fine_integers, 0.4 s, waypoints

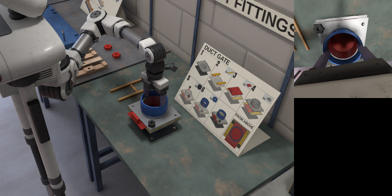R 579 -164 142, 0 -1 -100, 13 -99 1, 87. Base. Camera -21 -1007 1030, 42 63 -65, 83 -55 1
57917,-16439,14162,31283,2118,-36,8662,0,0,0

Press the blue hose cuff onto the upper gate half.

57921,-16435,14561,31344,2247,20,6951,-53,-43,-1
